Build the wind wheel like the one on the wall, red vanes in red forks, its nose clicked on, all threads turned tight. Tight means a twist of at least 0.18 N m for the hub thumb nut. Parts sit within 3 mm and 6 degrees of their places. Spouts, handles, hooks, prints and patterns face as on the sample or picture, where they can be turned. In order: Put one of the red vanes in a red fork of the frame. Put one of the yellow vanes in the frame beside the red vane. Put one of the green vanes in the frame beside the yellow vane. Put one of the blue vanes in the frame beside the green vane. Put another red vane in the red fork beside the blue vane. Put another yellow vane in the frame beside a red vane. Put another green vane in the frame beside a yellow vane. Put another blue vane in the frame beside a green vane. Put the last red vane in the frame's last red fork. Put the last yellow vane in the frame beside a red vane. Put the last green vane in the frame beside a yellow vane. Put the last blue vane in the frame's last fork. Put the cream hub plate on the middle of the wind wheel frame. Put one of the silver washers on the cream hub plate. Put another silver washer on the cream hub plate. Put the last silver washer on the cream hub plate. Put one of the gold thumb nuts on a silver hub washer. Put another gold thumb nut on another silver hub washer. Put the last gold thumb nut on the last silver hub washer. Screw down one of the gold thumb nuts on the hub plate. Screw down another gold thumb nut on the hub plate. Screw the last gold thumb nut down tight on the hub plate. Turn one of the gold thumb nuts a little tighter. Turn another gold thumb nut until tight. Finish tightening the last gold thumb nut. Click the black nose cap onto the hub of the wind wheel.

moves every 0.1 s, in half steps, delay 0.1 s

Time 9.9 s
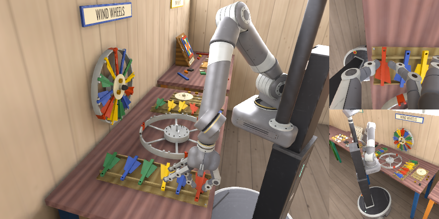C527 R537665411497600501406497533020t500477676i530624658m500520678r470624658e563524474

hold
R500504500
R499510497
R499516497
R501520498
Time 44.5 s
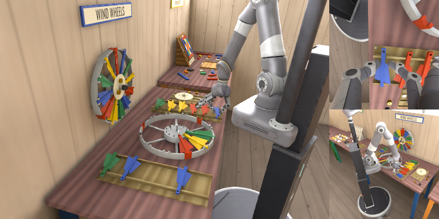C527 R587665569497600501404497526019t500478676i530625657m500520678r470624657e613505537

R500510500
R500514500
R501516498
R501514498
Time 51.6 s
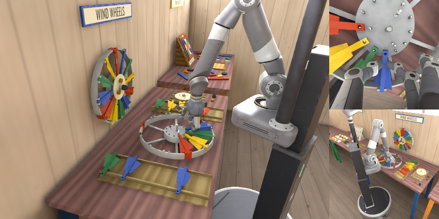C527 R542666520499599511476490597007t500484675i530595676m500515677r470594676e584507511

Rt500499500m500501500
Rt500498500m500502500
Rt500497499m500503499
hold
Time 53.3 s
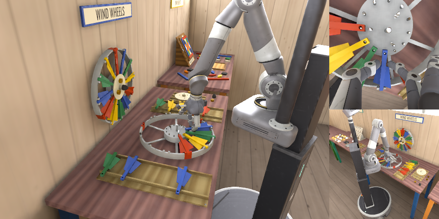C527 R542664520499599511475489596019t500478676i530620661m500520678r470621660e586506511

R518444540498480499500i500503497
R526454559498470496500i500505496
R532468573496462495500r500503497
R536482583496458495500
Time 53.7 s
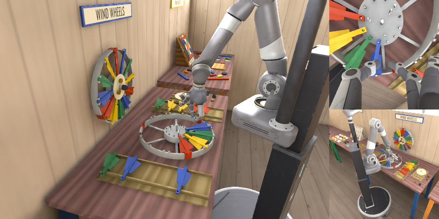C527 R546652529498600510461490591019t500478676i530620661m500520678r470621660e600501512

R539494589497454498500i500504496
R540498592497454498500r500503497
R541500590497454498500i500503497
R540504592498452499500i500504496
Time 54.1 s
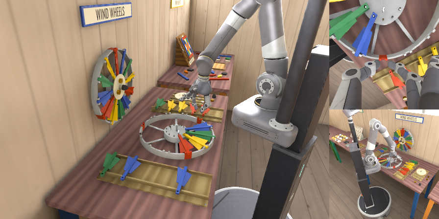C527 R555650548497600505432494574019t500478676i530622659m500520678r470620661e607500518

R541508593498450499500r500503497
R537524588499454497500
R534542577498460499500i500503497r500503497
R524550555500470500500r500507494
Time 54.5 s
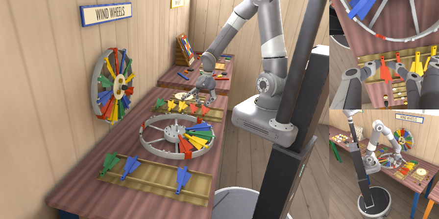C527 R564653568497600502411496545019t500478676i530622660m500520678r470618663e610503530

R515548534502482501500
R507538516503490499500r500508493
R501526505i500503497r500503497
R500514500
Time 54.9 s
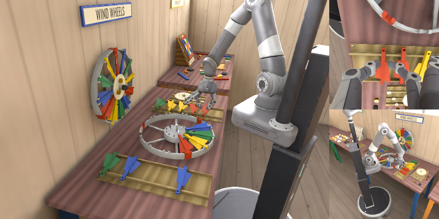C527 R567663577496600501404496529019t500478676i530621660m500520678r470624658e609509543

hold
Ri500503497
hold
Ri500503497
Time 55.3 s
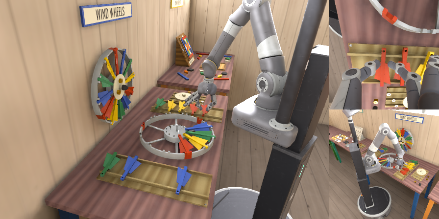C527 R568665577497600501404496529019t500478676i530620661m500520678r470625657e607510544

Ri500503497
Ri500503497
Ri500503497
Ri500503497
R500504500
R500510500i500505496
R501516498i500506495
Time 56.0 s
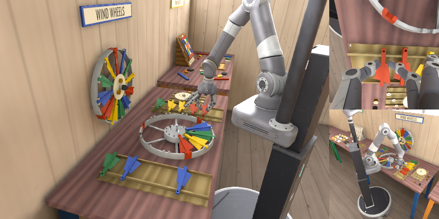C527 R567666577497600502404496529019t500478676i530615665m500520678r470625657e607511544

R501518498
R501516498i500505496
R500512500i500505496
R501506505i500505496
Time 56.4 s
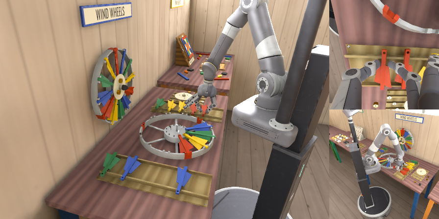C527 R568669576497600501404496529019t500478676i530619662m500520678r470625657e605512546

R503502511i500503497
R501500505
R500500496
R499504495
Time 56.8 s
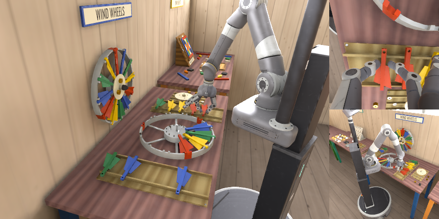C527 R568670578497600501404496529019t500478676i530624658m500520678r470625657e605513547

R499508497
R500508500
R500506500
hold
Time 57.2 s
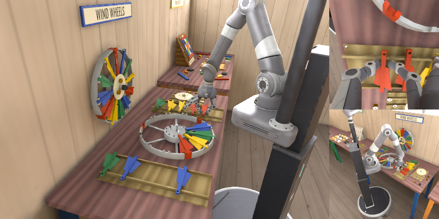C527 R568671577497600501404496529019t500478676i530624657m500520678r470625657e604513548

hold
hold
Rt500505500m500494500
hold
Rt500505500m500494500
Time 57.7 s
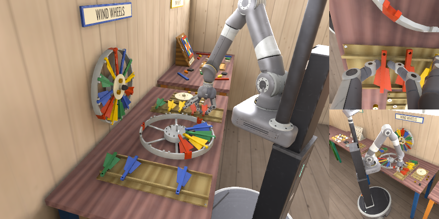C527 R568671577497600502404496529015t500479676i530624657m500517679r470625657e604514548

Rt500502500m500498500
Rt500507497i500498502m500488495r500497502
Rt500515493i500493506m500475488r500493506
Rt500522489i500493506m500466481r500493506
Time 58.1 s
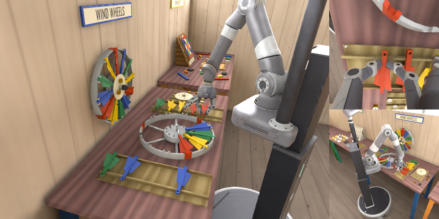C527 R568671577497600501404496529009t500482676i530623658m500514678r470623658e604514548

Ri500492506r500492506
Rt500521490i500492506r500492506
Ri500492506m500467482r500492506
Ri500492505r500492505
